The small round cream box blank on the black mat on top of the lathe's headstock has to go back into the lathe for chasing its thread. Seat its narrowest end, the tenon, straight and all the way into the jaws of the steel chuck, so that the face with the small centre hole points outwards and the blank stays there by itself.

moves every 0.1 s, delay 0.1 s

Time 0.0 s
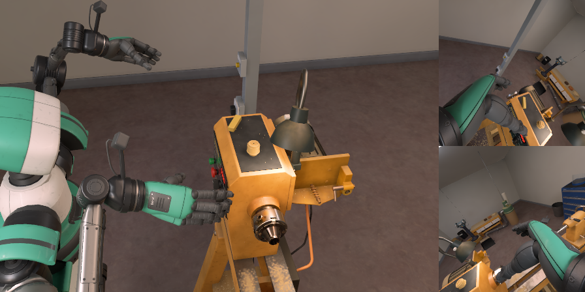C540 R489658402553546571582494442096t515488623i521606624m504606625r487607622l472604602e440684311 L450649520586548482491479403096t515512623i521394624m504394625r487393622l472396602e361676550

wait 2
Ri501500500r500489501l500498501
Ri502500500m501500500r500458494l502476507
Rm502500500r502436467l506446496
Rm502500500r503448447l507438468
Ri501500500r502475456l504461454
Rl502488462
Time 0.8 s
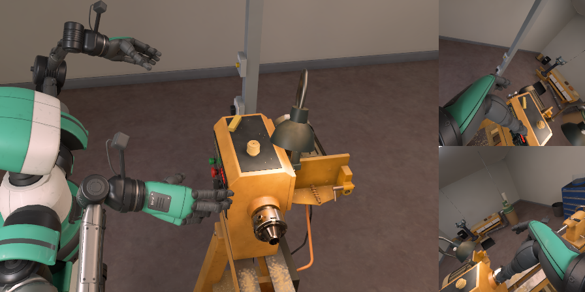C540 R489658402553546571582494442096t515488623i523606624m506606625r490540581l478542587e440684311 L450649520586548482491479403096t515512623i521394624m504394625r487393622l472396602e361676550

Rl500500484
Ri500498501r500501495l501501494
R502504508t500506501i500491501m500494500
R506510521499500501500t500511501i500486501m500488500
R511517535499500502500t500511501i500488500m500488500
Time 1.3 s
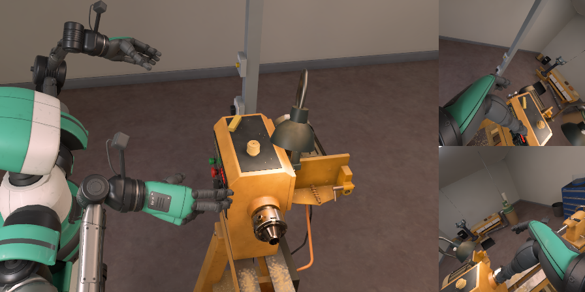C540 R489659404553546571582494443095t515491624i524599626m506603625r490540567l479539559e443684314 L450649520586548482491479403096t515512623i521394624m504394625r487393622l472396602e361676550

R514521545499500502500t500513500i500491499m500488500
R515524550499500502500t500506500i500496500m500495500
R515524550499500502500t500506500i500497500m500495500
R515524549499500502500t500504500i500497500m500498500
R514524549499499502500t500510500i500495500m500495499r500501498l500500499
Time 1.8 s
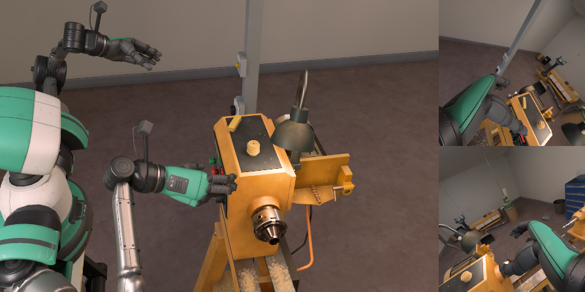C540 R497670427551550570582496443068t515505624i523587625m506590625r490540566l479539559e461684335 L450649521586548482491479403096t515512623i521394624m504394625r487393622l472396602e361676550

R514524550498499502500t500503500i500499500m500499500r500500499l500499500
R514524550499500502500t500498500i500502500m500499500l500500501
R515524550499500502500r500500501l500500501
R515524550499500502500e510493540
R515524549499500502500e507491540
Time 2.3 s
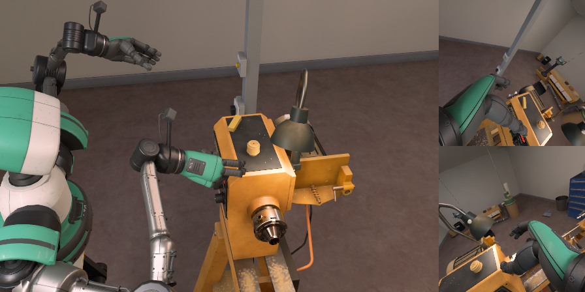C540 R503682450549553569583498444064t515507624i523587625m506587625r490540566l479539560e469685353 L450649520586548482491479403096t515512623i521394624m504394625r487393622l472396602e361676550

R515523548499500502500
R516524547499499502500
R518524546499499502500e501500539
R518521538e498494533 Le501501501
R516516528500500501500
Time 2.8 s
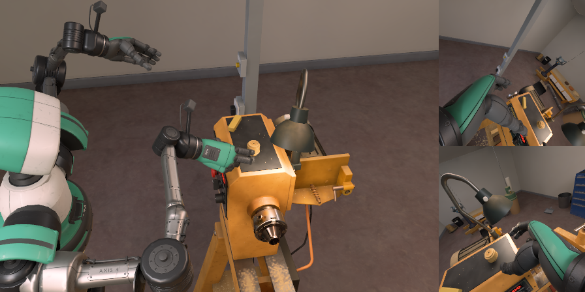C540 R512696478546557568583499444066t515506624i523587625m506587625r490540566l479539560e471683378 L450649520586548482491479403096t515512623i521394624m504394625r487393622l472396602e361676550

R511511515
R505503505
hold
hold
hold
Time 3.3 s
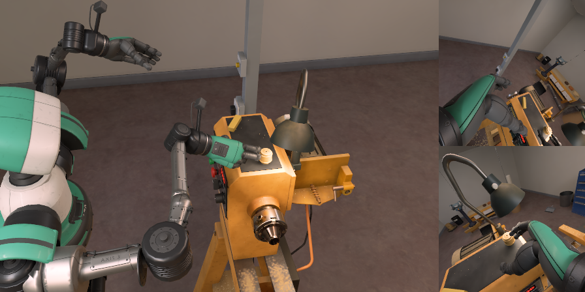C540 R515699483546557568583499444066t515506624i523587625m506587625r490540566l479539560e471683381 L450649520586548482491479403096t515512623i521394624m504394625r487393622l472396602e361676550

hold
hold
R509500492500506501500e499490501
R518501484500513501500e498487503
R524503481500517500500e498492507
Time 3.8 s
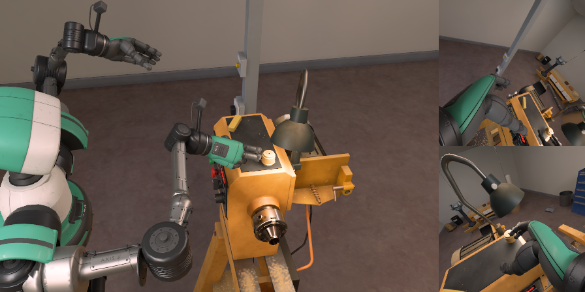C540 R516700482547557567582500442066t515506624i523587625m506587625r490540566l479539560e471682381 L450649521586548482491479403096t515512623i521394624m504394625r487393622l472396602e361676550

R526509485500516500500e498500511
R527513498500510500500e498506517
R524518511e497508520
R519516516500501500500e496508519
R513512513
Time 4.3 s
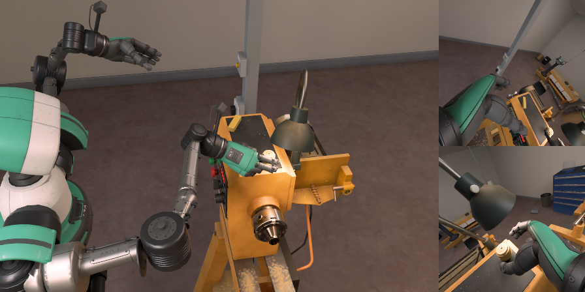C540 R530705478560558556568500427066t515506624i523587625m506587625r490540566l479539560e469682388 L450649520586548482491479403096t515512623i521394624m504394625r487393622l472396602e361676550

R506507507
hold
hold
hold
Rt500503500i500497500m500497500
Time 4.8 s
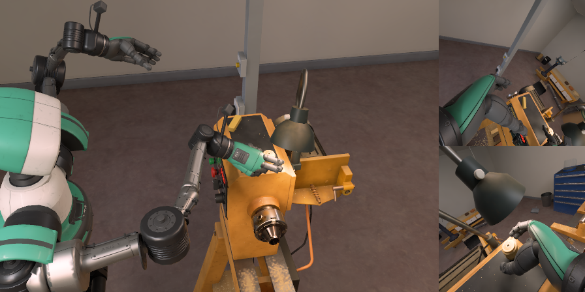C540 R533708482560557556568500426066t515506624i523587625m506587625r490540566l479539560e468684392 L450649520586548482491479403096t515512623i521394624m504394625r487393622l472396602e360676549

Rt500506500i500494500m500495500
hold
Rt500505500i500495500m500495500
Rt500504500i500495500m500495500
Rt500504500i500495500m500495500
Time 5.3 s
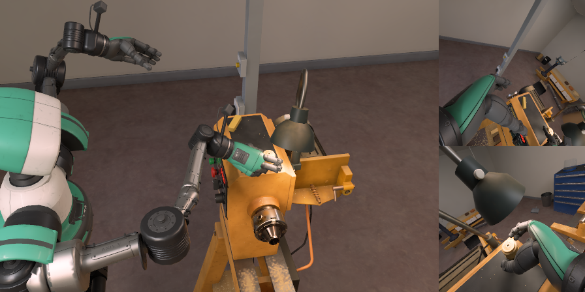C540 R533708482560557556568500426053t515512624i523581625m506581625r490540566l479539560e468684392 L450649520586548482491479403096t515512623i521394624m504394625r487393622l472396602e360676550

Rt500504500i500495500m500495500
Rt500504500i500495500m500495500
Rt500504500i500495500m500495500
Rt500504500i500495500m500495500
Rt500504500i500496500m500495500
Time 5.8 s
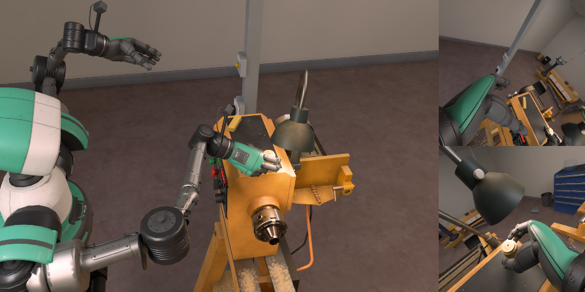C540 R533708482560557556568500426040t515518624i523573625m506573625r490540566l479539560e468684392 L450649520586548482491479403096t515512623i521394624m504394625r487393622l472396602e360676550

Rt500504500i500495500m500495500
Rt500501500i500496500m500498500
Rt500499500i500495500m500501500
Rt500507499i500498500m500497499
Rt501520496i499493498m500491497r500500497l500500498
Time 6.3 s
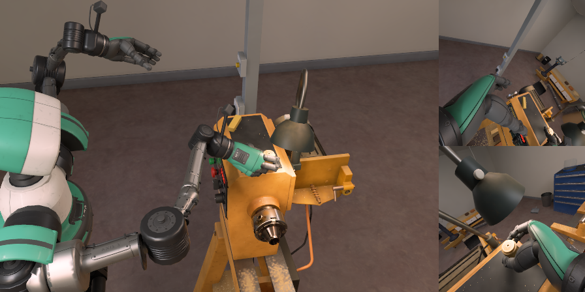C540 R533708482560557556568500426035t515519625i524567626m506570625r490540566l479539560e468684392 L450649520586548482491479403096t515512623i521394624m504394625r487393622l472396602e360676550

Rt503531491i498488496m500486495l501500497
Rt503532490i498486495m500485494r500500497
Ri498485495m500484494r500500497l501501497
Rr500500497
R499498499l500500498
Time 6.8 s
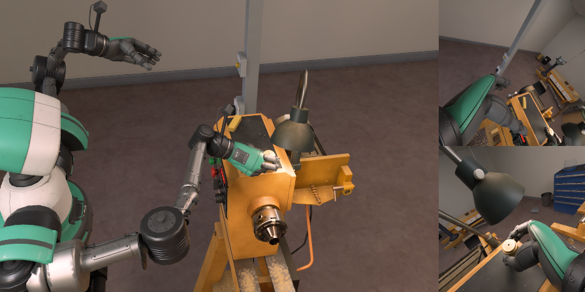C540 R533708482560557556568500426030t515522624i523567625m507569625r490540562l479540556e468684392 L450649520586548482491479403096t515512623i521394624m504394625r487393622l472396602e360676550

R491492495502501501500m499484494r500500497l500500498
R481484489504503502500
R469482479508505505500r500501497l500501498e504489477
R463486471512507507500e504486470 L499499499
R468493467514508508500
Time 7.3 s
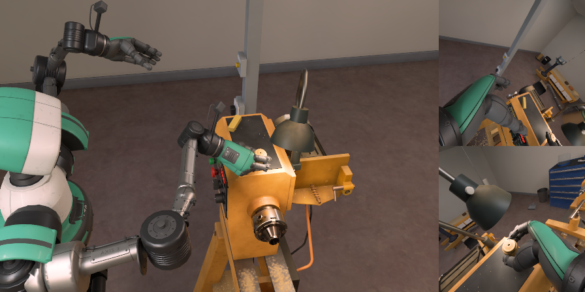C540 R524703476560556557564509424030t515522624i523567625m506569625r490541558l478541553e469681387 L450649521586548482491479403096t515512623i521394624m504394625r487393622l472396602e360676550

R478499467514508508500r500501498l500501498e503497468
R486503467514508508500e502499467
R491505468514509508500e501503467
R493510469514509509500r499502499e500509468
R495513471515509509500
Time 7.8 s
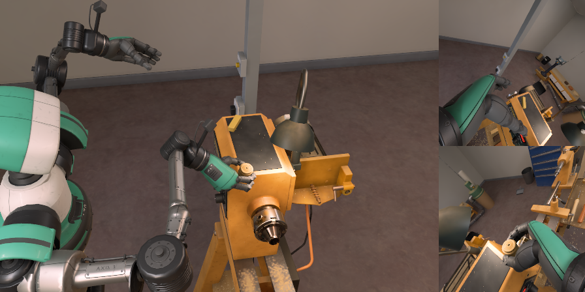C540 R515703458562548562547540421030t515522624i523567625m506569625r490542556l478542551e471680367 L450649520586548482491479403096t515512623i521394624m504394625r487393622l472396602e361676550

R497516473515508509500
R499518475514508508500
R500520476514508508500
R501521477514508508500
R501521477514508508500
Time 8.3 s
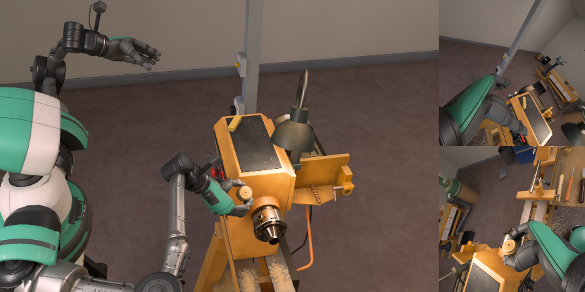C540 R514713445565541564529565430030t515523624i523567625m506569625r489543556l478542551e469690353 L450649520586548482491479403096t515512623i521394624m504394625r487393622l472396602e360676550

R501521477514508509500
R500520477514509509500
R500521477514508508500
R501522480514508508500
R502525483514508508500
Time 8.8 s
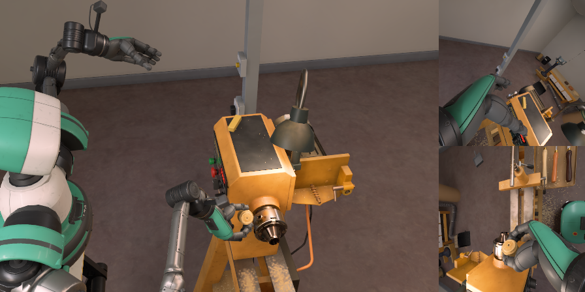C540 R515722435568535564510582444030t515523624i523567625m506569625r489543556l478542551e465697342 L450649520586548482491479403096t515512623i521394624m504394625r487393622l472396602e360676550

R502527487515508508500
R503529489515508508500
R503529490514509508500e486521486
R503529490514509508500
R503529490514508508500
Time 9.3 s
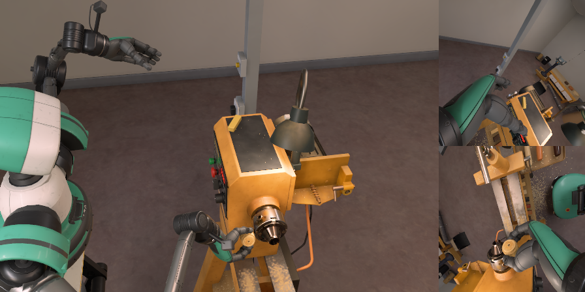C540 R516738428574529561489594469030t516523624i523567625m506569625r489543556l478542551e457709331 L450649520586548482491479403096t515512623i521394624m504394625r487393622l472396602e361676550

R503528490513507507500
R502522492511506506500
R501515494508504504500
R500507497504502502500
hold
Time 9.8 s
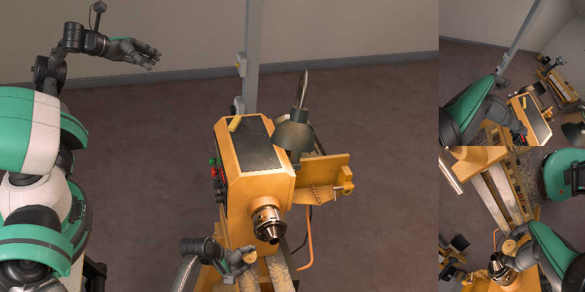C540 R517748424577526558478597487030t516523624i523567625m506569625r489543556l478542551e452713327 L450649520586548482491479403096t515512623i521394624m504394625r487393622l472396602e361676550

hold
R509502503
R519505506
R528507509
R531508510499501499500
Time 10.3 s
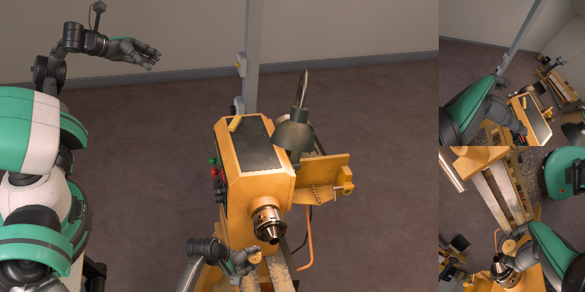C540 R524750426577526558478597486030t516523624i523567625m506569625r489543556l478542551e454714331 L450649520586548482491479403096t515512623i521394624m504394625r487393622l472396602e361676550

R531507511
R528505511
R522502509499501500500
R515499508
R507499505
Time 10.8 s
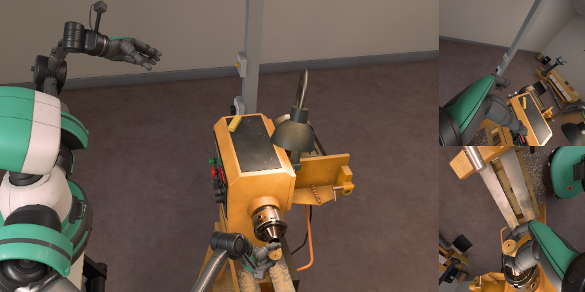C540 R537752431578526557478596485030t516523624i523567625m506569625r489543556l478542551e460715341 L450649520586548482491479403096t515512623i521394624m504394625r487393622l472396602e361676550

R502499502
hold
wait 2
R500500501
R499500502500500499500
R499499504
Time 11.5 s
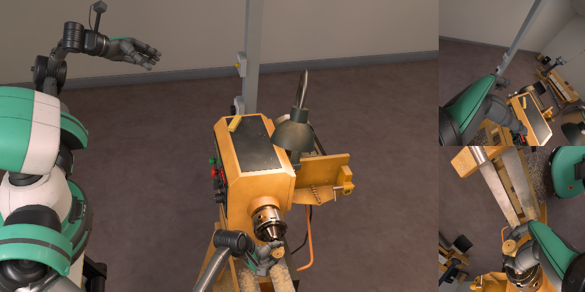C540 R538752432578526557479597485030t516523624i523567625m506569625r489543556l478542551e460716342 L450649520586548482491479403096t515512623i521394624m504394625r487393622l472396602e361676550

R498499504
R498498503
R497498501
R497497501
R497496500
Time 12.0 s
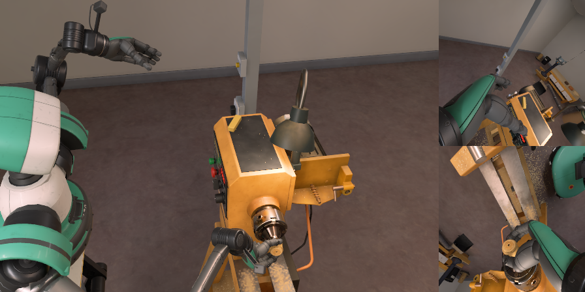C540 R537751433578526557479597485030t516523624i523567625m506569625r489543556l478542551e460716342 L450649520586548482491479403096t515512623i521394624m504394625r487393622l472396602e361676550

R498497501501499500500
R499498501503497501500e499497495
R500499502505495501500
R500499502507493501500
R501500502508493500500
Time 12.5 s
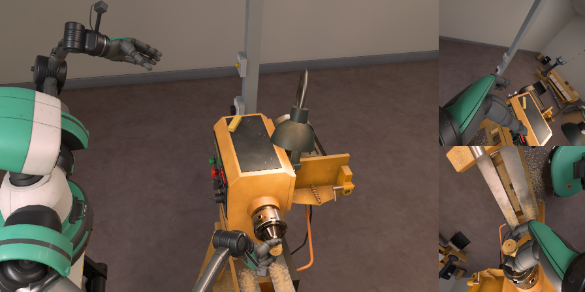C540 R536751434574524562478597489030t516523624i523567625m507570625r489543556l478542551e460715340 L450649520586548482491479403096t515512623i521394624m504394625r487393622l472396602e361676550

R502501502508492501500
R502501503507492501500
R502501502506494501500
R502501502504496500500
hold
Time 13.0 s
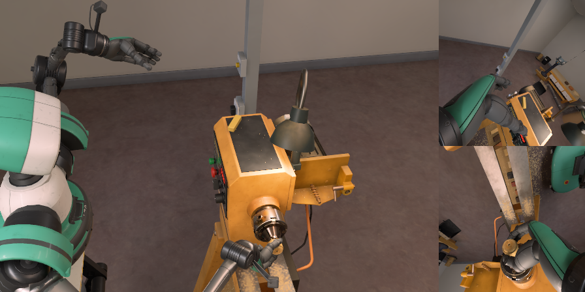C540 R537752435567517573478597497030t516523624i523567625m506570625r489543556l478542551e458717338 L450649520586548482491479403096t515512623i521394624m504394625r487393622l472396602e361676550

R500499500
hold
hold
R500500502
R500500504501500500500
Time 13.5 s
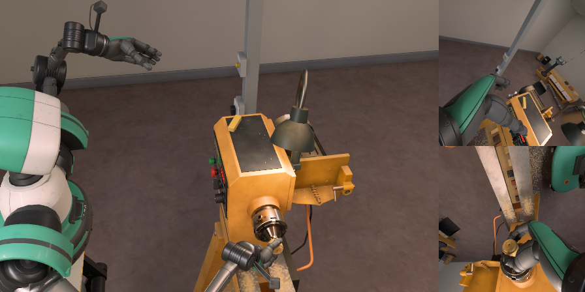C540 R537752435566517573478597497030t516523624i523567625m506570625r489543556l478542551e458717338 L450649520586548482491479403096t515512623i521394624m504394625r487393622l472396602e361676550

R499500506
R500500505501499500500
R500500504
hold
hold
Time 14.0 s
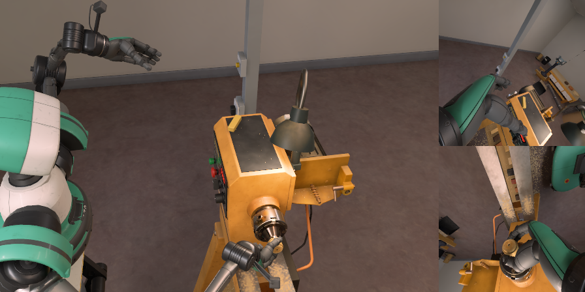C540 R537752436566516574478598498030t516523624i523567625m507570625r489543556l478542551e458717339 L450649520586548482491479403096t515512623i521394624m504394625r487393622l472396602e361676550

hold
Rt500516496i500493498m499491497
Rt499500500i500500501m500499500
Rt500499500i500501500m500501500
Rt500499500i499502500m500501500
Rt500498500i499502500m500501500
R499500501t500498500i500503500m500502500
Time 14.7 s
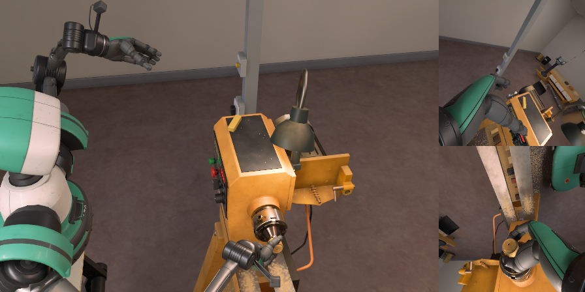C540 R537752438565516574478598498034t516521624i523569625m506572625r489543556l478542551e458717339 L450649520586548482491479403096t515512623i521394624m504394625r487393622l472396602e361676550

Rt500492500i500509500m500509500r500498504l500499503
Rt500490500i500512500m500513500
Rm500509500r500498507l501498506
Ri500506500r500500504l501499503
Rr500500504l500500503
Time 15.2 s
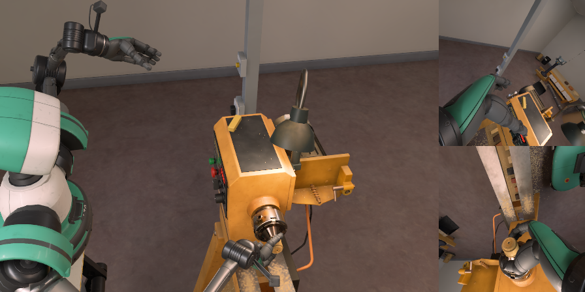C540 R537752438566516574478598499056t515511624i523582626m507584625r490541561l478540555e458717339 L450649520586548482491479403096t515512623i521394624m504394625r487393622l472396602e361676550

Rl500500502
R494498496r500500502
R485496489r500500502
R473491483l501500501
R464486480r500499501
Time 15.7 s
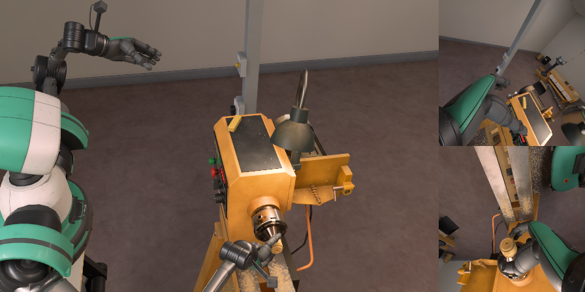C540 R533751435566516574478598498058t516510624i523583625m507584625r490541565l478540558e455716334 L450649521586548482491479403096t515512623i521394624m504394625r487393622l472396602e361676550

R459482480
R459481482l500499501
R465482486
R474487490
R483492494
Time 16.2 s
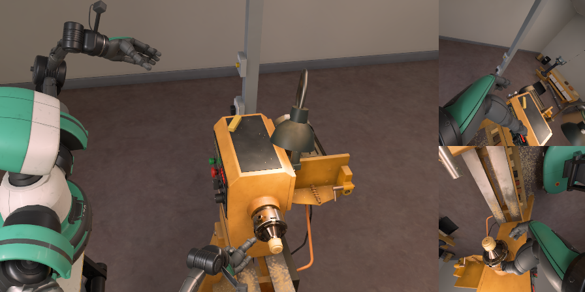C540 R515743426566516574478598499058t516510624i523583625m507584625r490540566l478539559e447712322 L450649520586548482491479403096t515512623i521394624m504394625r487393622l472396602e361676550

hold
hold
hold
hold
hold
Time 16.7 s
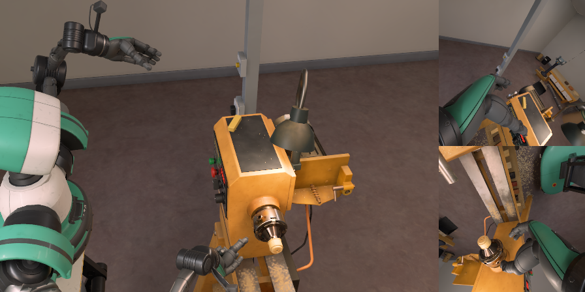C540 R511741425566516574478598499058t516510624i523583625m507584625r490540566l478539560e445711319 L450649520586548482491479403096t515512623i521394624m504394625r487393622l472396602e361676550

hold
hold
hold
hold
hold
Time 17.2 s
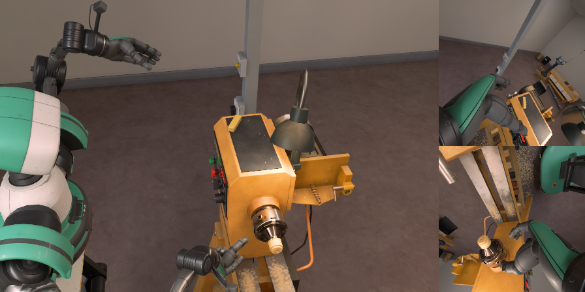C540 R511741425565516574478598499058t516510624i523583625m507584625r490540566l478539560e445711319 L450649520586548482491479403096t515512623i521394624m504394625r487393622l472396602e361676550

hold
hold
hold
hold
hold
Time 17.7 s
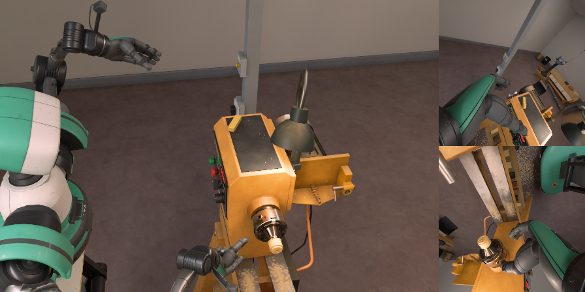C540 R511741425565516574478598499058t516510624i523583625m507584625r490540566l478539560e445711319 L450649520586548482491479403096t515512623i521394624m504394625r487393622l472396602e361676550

done
